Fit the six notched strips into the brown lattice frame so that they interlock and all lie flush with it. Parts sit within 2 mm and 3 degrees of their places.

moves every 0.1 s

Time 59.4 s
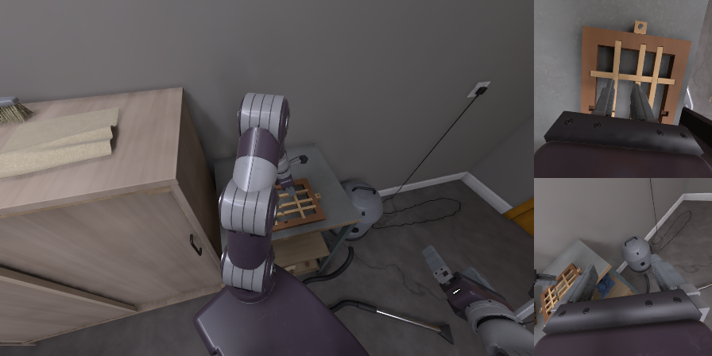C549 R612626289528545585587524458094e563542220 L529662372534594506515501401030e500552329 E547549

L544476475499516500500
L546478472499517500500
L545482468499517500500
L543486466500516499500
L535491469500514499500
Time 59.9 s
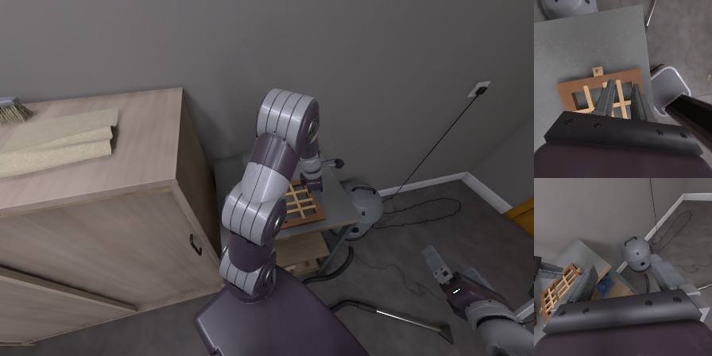C549 R612626289528545585587524458094e562542220 L553652356533594496486501401030e510547319 E547549

L527494473499512499500
L519496481499508499500
L511498488499505499500
L504499494
L501500498
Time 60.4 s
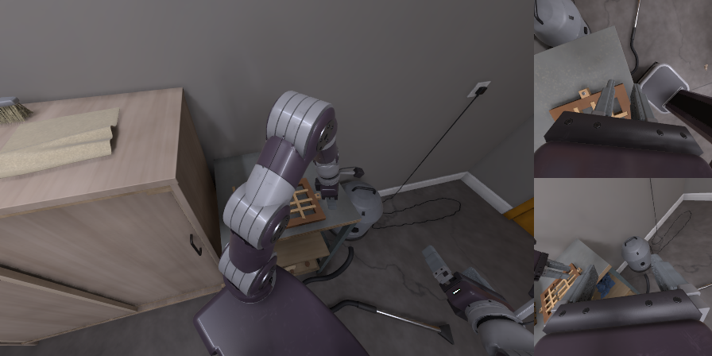C549 R612626289528545585587524458094e562542220 L562651347532594491473500404030e513546315 E547549

hold
hold
B499500501
B494497509
B484492523
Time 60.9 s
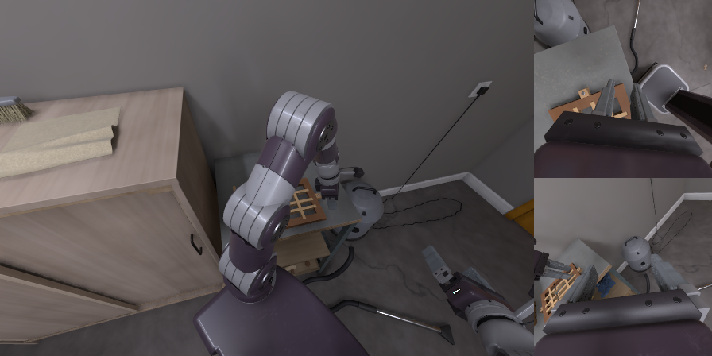C549 R612627289528545585587524458094e562542220 L562651347533594491473500404030e513546315 E547549

B472486540
B462481554
B456478563
B453476568
B453475568
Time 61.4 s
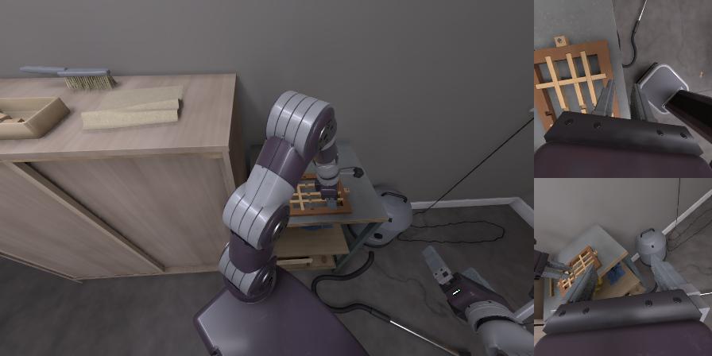C549 R612626289528545585587524458094e563542220 L562651347533594491473500404030e514546315 E547549

B456477564
B462480555
B471485542
B482491526
B493497510
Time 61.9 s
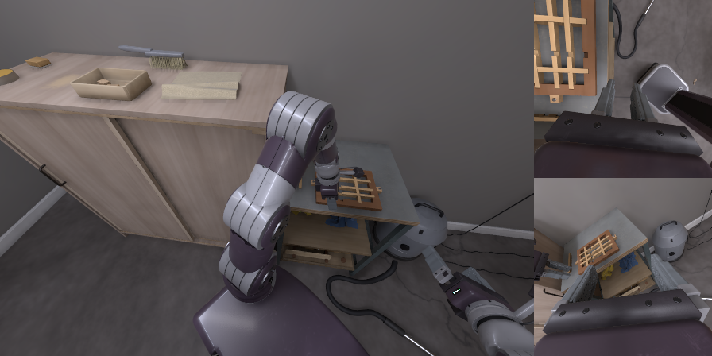C549 R612626289528545585587524458094e563542222 L562650348533594491473501404030e514546317 E547549

hold
hold
hold
hold
hold
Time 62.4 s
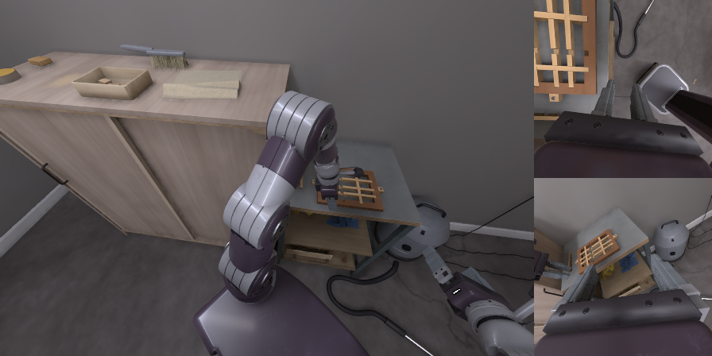C549 R612626289528545585587524458094e563542220 L562651347533594491473500404030e513546316 E547549

hold
hold
E496499
E476497
E445493
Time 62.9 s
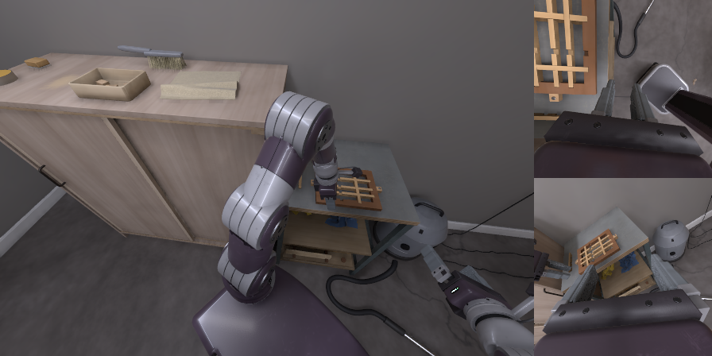C549 R610626292526545585588524460094e563542222 L559651349533594492475500403030e511546316 E546549

E417490
E405489
E415490
E444493
hold
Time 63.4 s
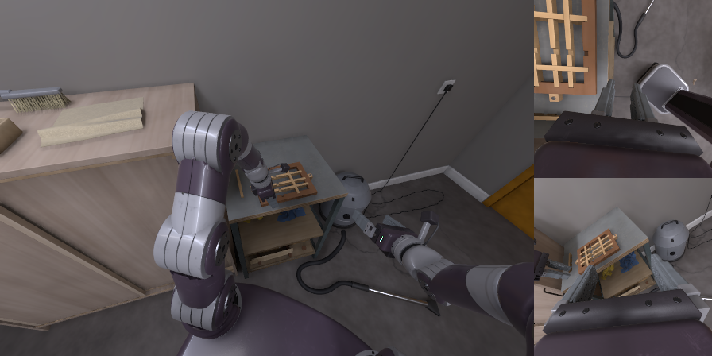C546 R575627331489545589597524500094e561544248 L505652362533594506517500401030e475547312 E521546

hold
hold
hold
hold
hold
L498500502500497499500
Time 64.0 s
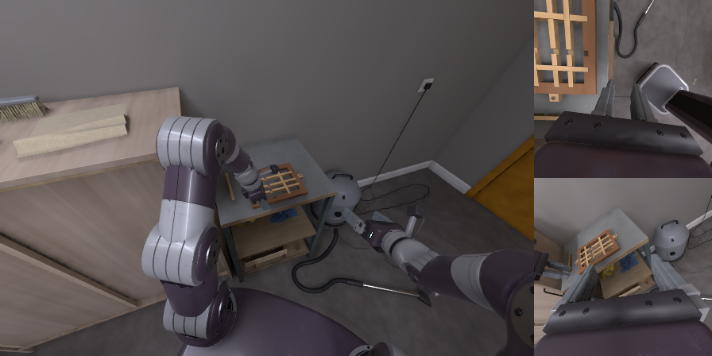C546 R572628333486545588597524503094e560544250 L500652362533594507521500402030e472547311 E519546

L496500505501492497500
L492501510502484495500
L488501515503477493500
L485502520504471492500
L482503524506468493500
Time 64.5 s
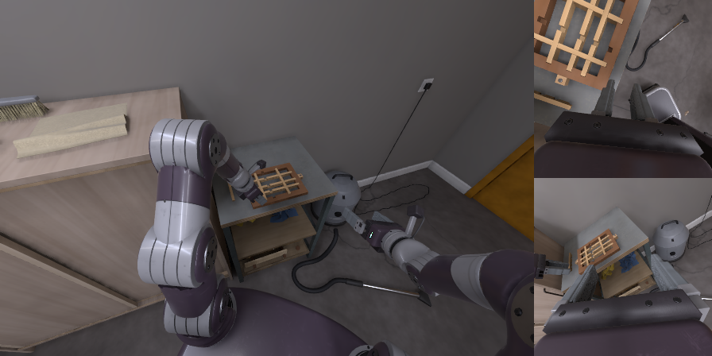C546 R572628333486545588597524503094e560544250 L495653370538589526557500418030e469548312 E519546

L479503526507466494500
L477503527507465495500
L474503528507465495500
L472503529508465496500
L468504532509465498500
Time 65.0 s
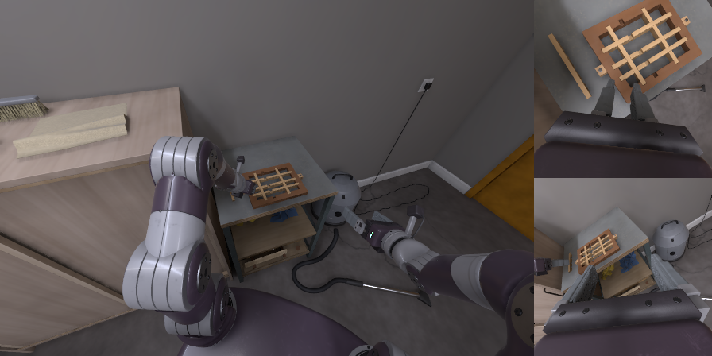C546 R572628333486545588597524503094e560544250 L481656386519581556595499468030e467555310 E519546

L467504533510466499500
L471503528510473500500
L476502523510481501500
Re500499500 L478501521509484501500e500536491
Re500499500 L478502521509484501500e501526502
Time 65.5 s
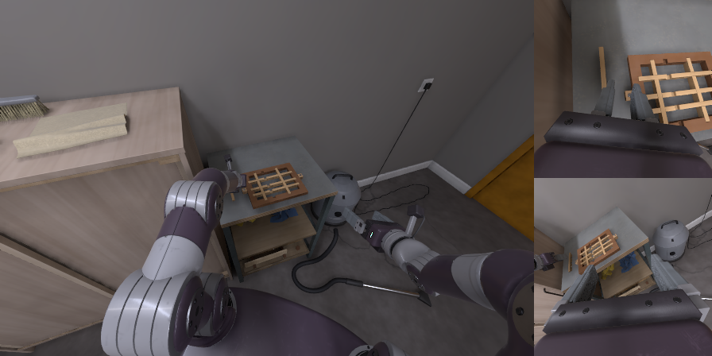C546 R572627333486545588597524503094e560543250 L467658400493571570600500510030e467575304 E519546

Re500499500 L474504526511484502500e501523513
L472505530513485503500
L476507526511488503500e500522520
Re500501500 L482508518507492502500e500508512
L491506510504496501500
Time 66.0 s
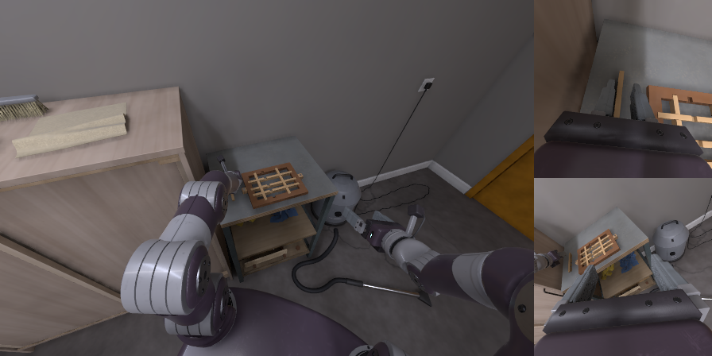C546 R572627333486545588597524503094e560542250 L455662412476559577595500530030e467584312 E519546

L497504503502498501500
L500501500
hold
hold
hold
L500501499
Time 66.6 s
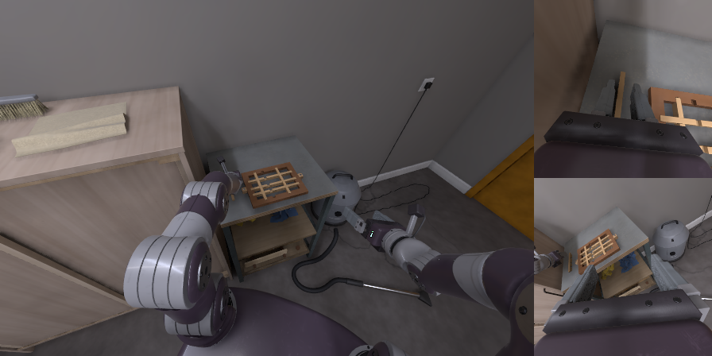C546 R572627333486545588597524503094e560543250 L454663413474558577595500531030e467586314 E519546

L500504499
L500508499e500503505
L500511499e500505506
Re500499500 L500512500e500508505
L500513499e500507506
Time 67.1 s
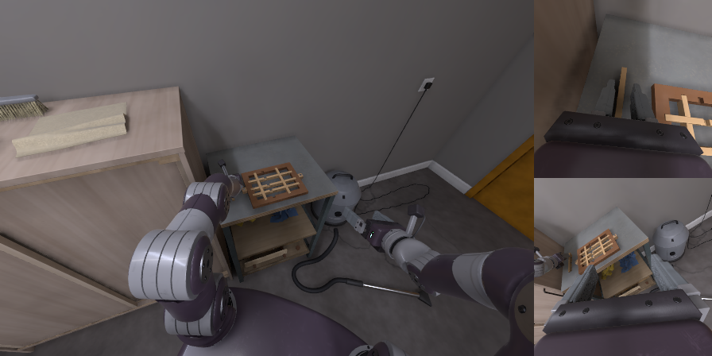C546 R572627333486545588597524503094e560543250 L454668413474558577595500531030e467589316 E519546

L500512499e500506507
L500512499e500507505
L500508499e500506504
L500505499e500503504
L500503499
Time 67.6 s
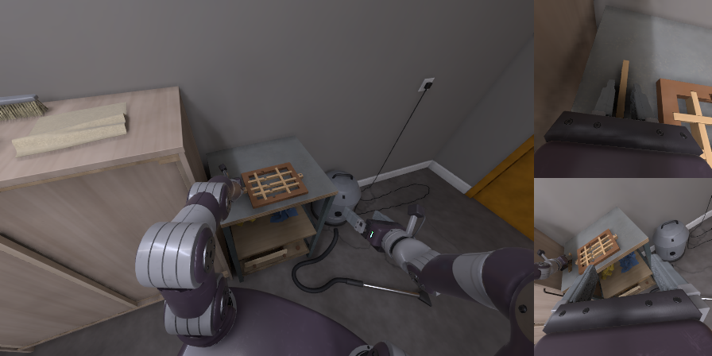C546 R572627333486545588597524503094e560543250 L454674413474558578595500531030e467592319 E519546

hold
hold
L500498499
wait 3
L499499499
hold
hold
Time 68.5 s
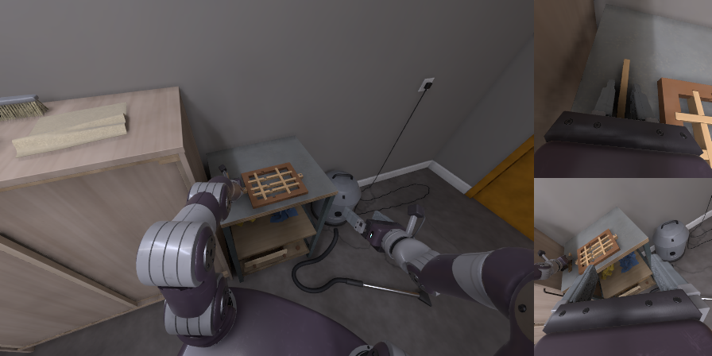C546 R572627333486545588597524503094e560543250 L454675413474558578595500531030e467592319 E519546

hold
L500499499501500500470
hold
hold
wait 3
L500494499
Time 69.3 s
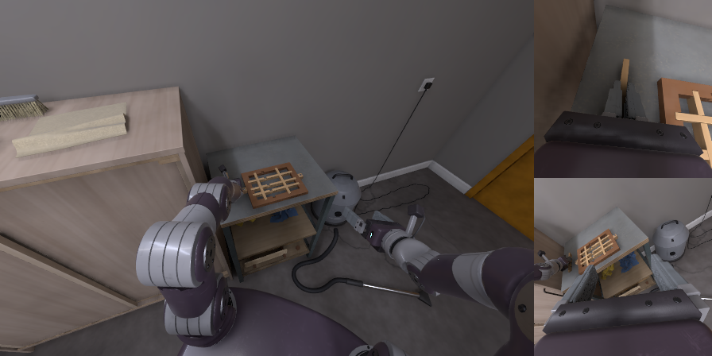C546 R572627333486545588597524503094e560543250 L454675413474557578595500531011e467593318 E519546

L501490499
Re500499500 L502485499e501484502
L504482499
L513481500
L525483501
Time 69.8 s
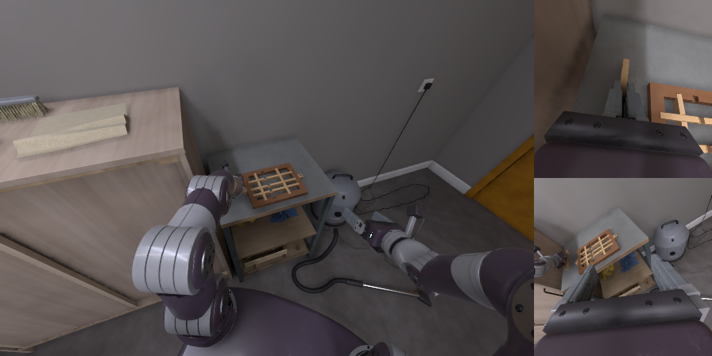C546 R572628333486545588597524503094e560543251 L458667413474557578595500531011e468586318 E519546

L539485503
L550489504
L556493505
L557497505500499499500
L552502504
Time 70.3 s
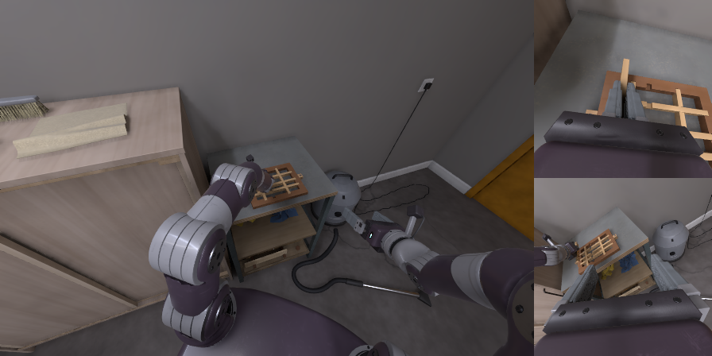C546 R572628333486545588597524503094e560543250 L485664415473558577594500533011e482582322 E519546

L545506503
L535508502500501500500
L524510501
L513508500
L505505500
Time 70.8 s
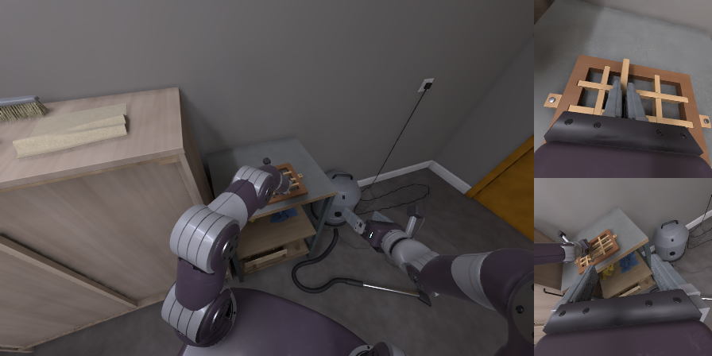C546 R571628333486545588597524503094e560543250 L499668416473558577595500533011e492588326 E519546

hold
hold
L499500499
hold
hold
L500501498
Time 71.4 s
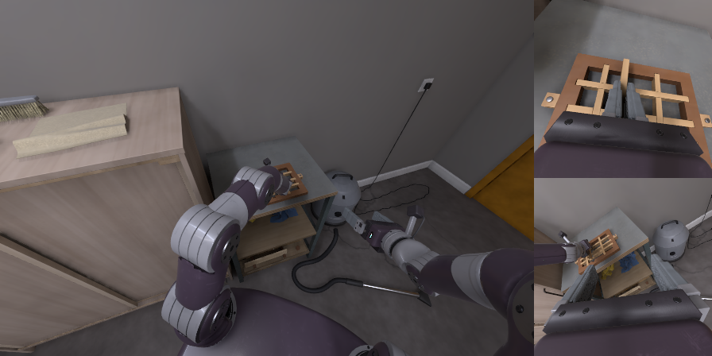C546 R572628333486545588597524503094e560543250 L499669416474558577595500532011e492589326 E519546

L501503497
L501506497
L500508499499500499500
L499508499
L499506499
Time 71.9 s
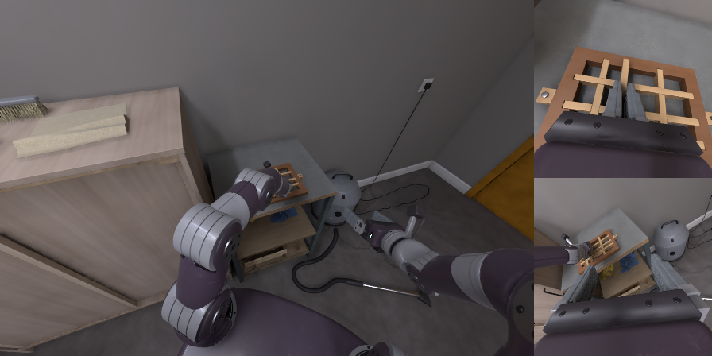C546 R572628333486545588597524503094e560543250 L500673415474559577595499532011e492591326 E519546

L500506499
L500506499
L499507499
L499505499
hold
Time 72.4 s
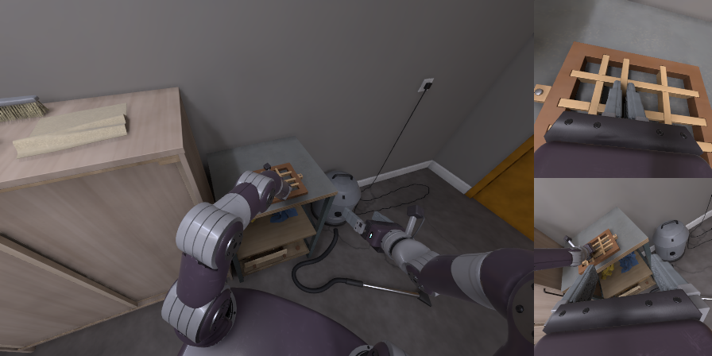C546 R571628333486545588597524503094e560543250 L500676416474558577595499533011e493593327 E519546

hold
hold
L500501498499500500519
L500500498
L499499499
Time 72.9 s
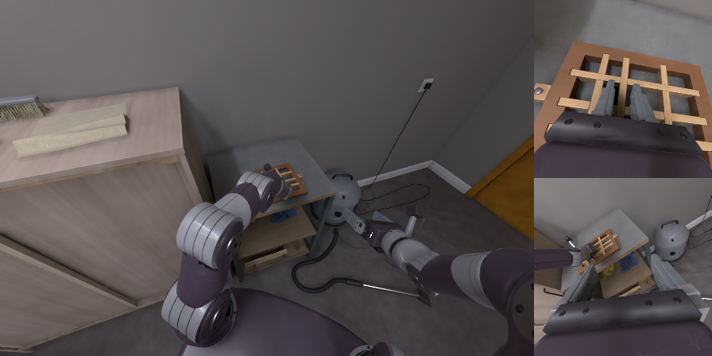C546 R572628333486545588597524503094e560543250 L500676415474558577595500533030e493593327 E519546

L499497499
L499495499
L500492499
L499487499
L499481497
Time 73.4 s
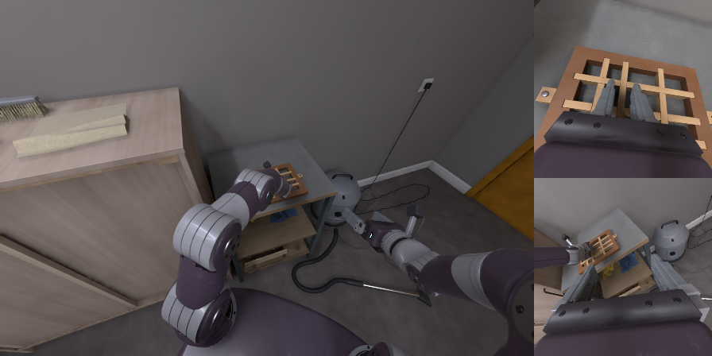C546 R571628333486545588597524503094e560543250 L500672415474559577595499532030e492591326 E519546

L497477489
L495474481
L492470471
L490467464500500500500
L489466461
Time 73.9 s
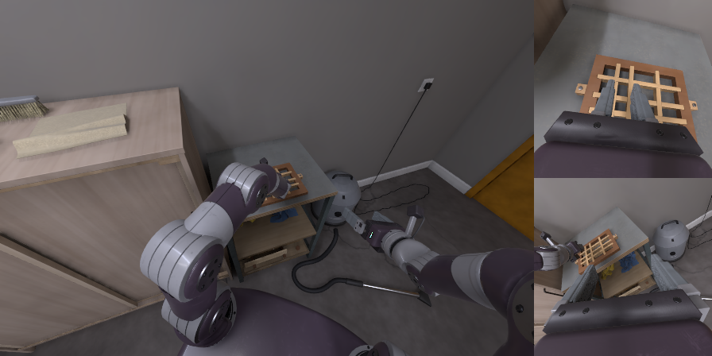C546 R571628333486545588597524503094e560543250 L496657401475558577595499532030e488576315 E519546

L489468461
L490472466
Re500501500 L491477473e491475479
Re500500498 L494485482e496480488
L496491489e498489493
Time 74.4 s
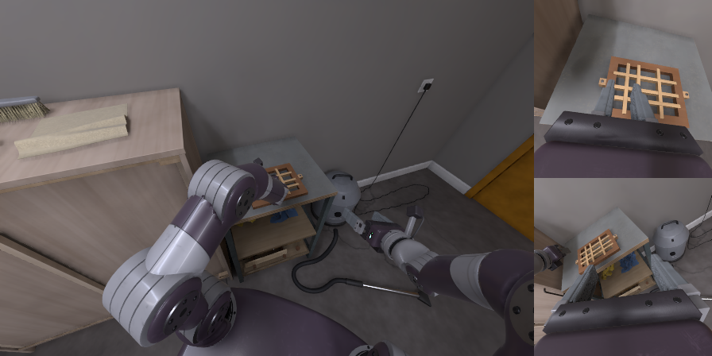C546 R572628334486545588597524503094e560544251 L492645387475558577595499532030e482563302 E519546

L498496494e499495496
L499498498e501498499
Le501500501
hold
hold
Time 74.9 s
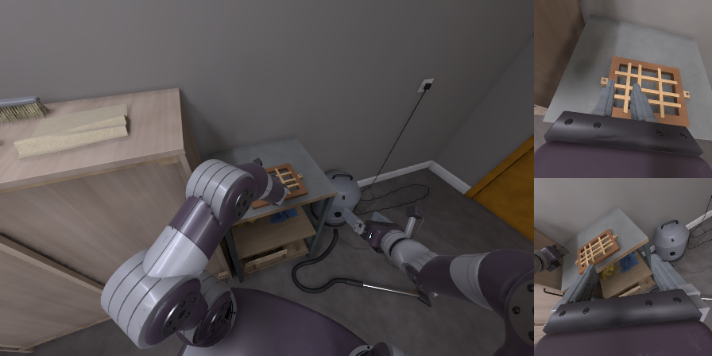C546 R572628333486545588597524503094e560544250 L492645387474558577595499532030e482562300 E519546

hold
hold
hold
hold
hold
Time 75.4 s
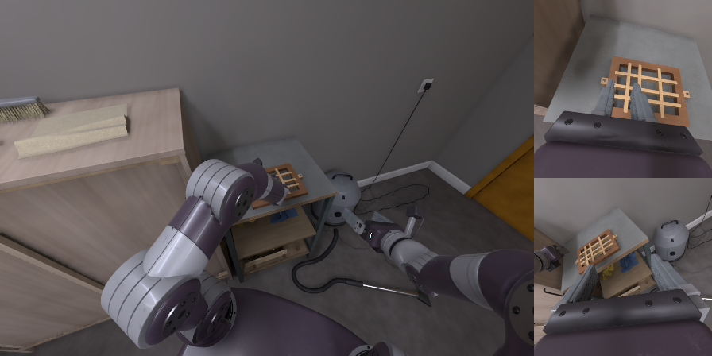C546 R572628333486545588597524503094e560544250 L492645387474558577595499532030e482562301 E519546

done
